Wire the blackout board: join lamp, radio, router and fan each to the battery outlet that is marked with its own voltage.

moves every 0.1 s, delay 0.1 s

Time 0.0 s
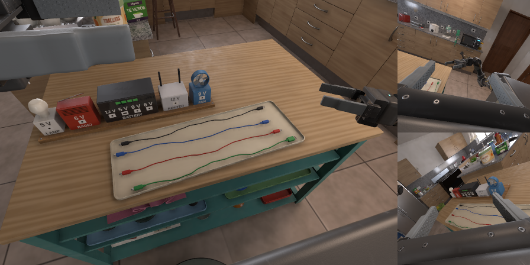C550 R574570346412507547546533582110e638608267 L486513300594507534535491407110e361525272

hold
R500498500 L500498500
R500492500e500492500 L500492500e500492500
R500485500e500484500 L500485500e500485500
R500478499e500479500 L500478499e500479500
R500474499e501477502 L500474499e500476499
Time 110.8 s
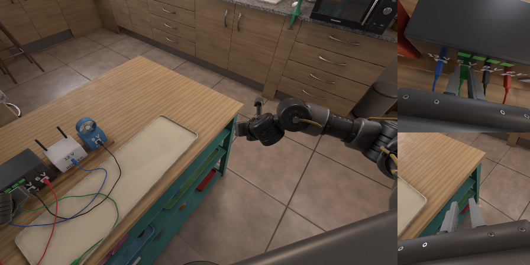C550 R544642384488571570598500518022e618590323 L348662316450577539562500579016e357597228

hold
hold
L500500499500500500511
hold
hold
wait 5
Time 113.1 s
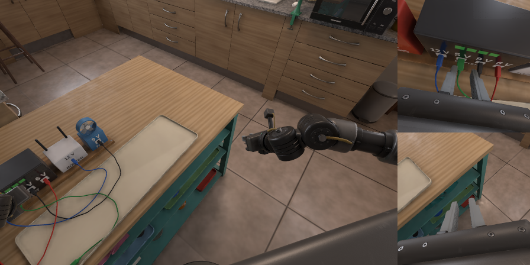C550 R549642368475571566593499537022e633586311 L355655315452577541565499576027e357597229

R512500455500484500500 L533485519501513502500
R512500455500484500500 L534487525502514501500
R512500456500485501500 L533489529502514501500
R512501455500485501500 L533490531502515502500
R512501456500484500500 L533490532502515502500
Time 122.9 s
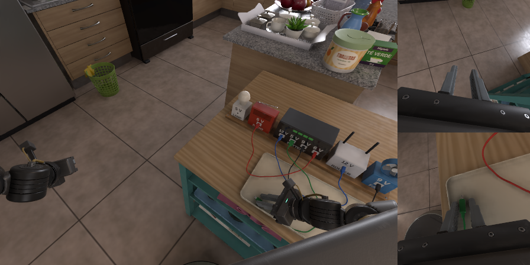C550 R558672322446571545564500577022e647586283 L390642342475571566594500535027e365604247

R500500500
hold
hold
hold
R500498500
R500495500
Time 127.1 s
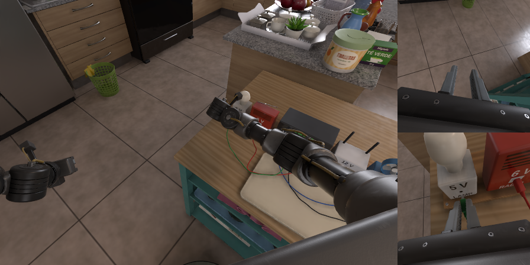C550 R545662418544571555578500438011e570610329 L390642342475571566594500535027e365604248

R504500504
R504500505
R504500504
R504501505
R505500506
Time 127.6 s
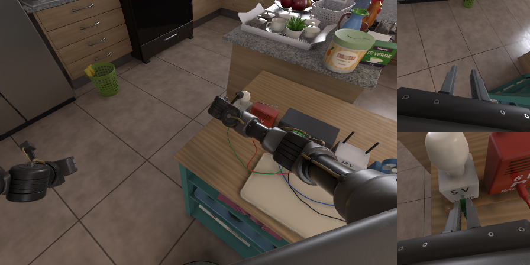C550 R547662421544571555578500438011e570610330 L390641342475571566594500535027e365604248

R506500506
R507501508
R507501508
R507501508
hold
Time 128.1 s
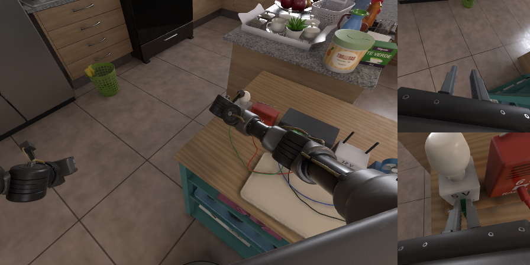C550 R548662422544571555578500438011e570609331 L390641342475571566594500535027e365604248

hold
R502501502
R500501499
hold
R500500499
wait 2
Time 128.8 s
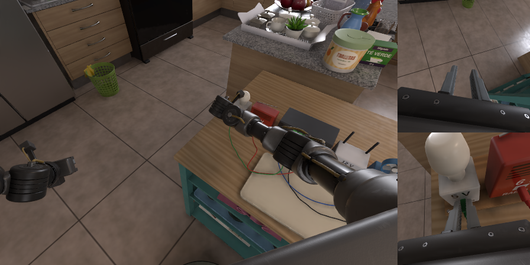C550 R548662422544570556578500438011e570609330 L390642342475571566594500535027e365604247

R500500499499500500511
hold
hold
hold
hold
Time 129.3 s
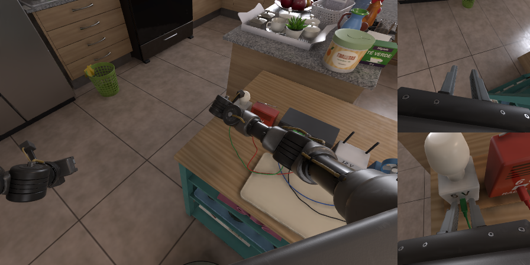C550 R548662421544571555578500438022e570609330 L390642342475571566594500535027e365604248

hold
R499498499
R498496497
R497491495
R494487492
R491482488
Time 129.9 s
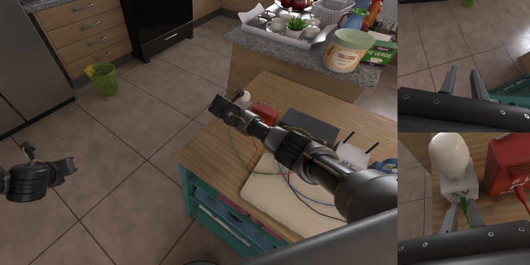C550 R547659420544571555578500438022e571609330 L390642342475571566594500535027e365604247

R488478485500500500518
R485475481
R483474477500501500540
R480475474500501500540
R478476473500500500540
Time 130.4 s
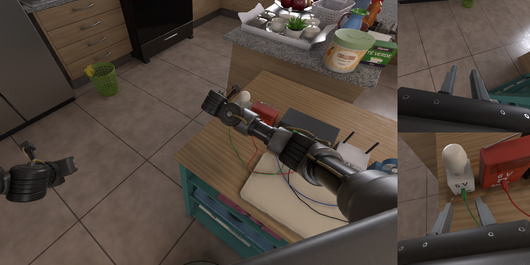C550 R539647410544571555578500438052e574610329 L390642342475571566594500535027e365604247

R480480475500500500540
R483483478500500500537
R488488485
R492492491
R496496496
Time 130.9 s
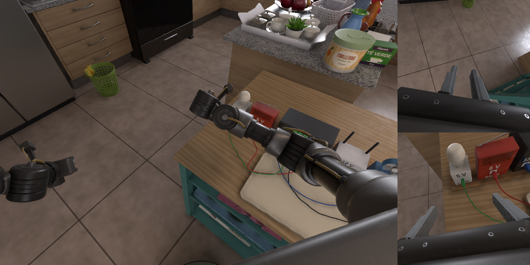C550 R530638399544571556578500438110e573610329 L390642342475571566594500535027e365604248

hold
hold
hold
hold
hold
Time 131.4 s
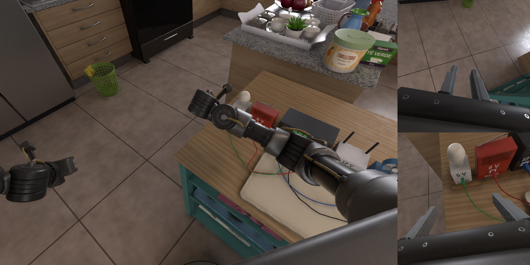C550 R529637398544571556578500438110e572610329 L390642342475571566594500535027e365604247

hold
hold
hold
hold
hold
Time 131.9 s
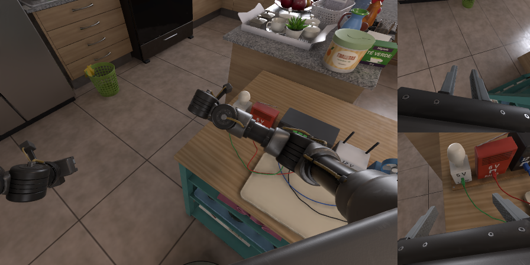C550 R530637398544571556578500438110e572610329 L390642342475571566594500535027e365604247

done
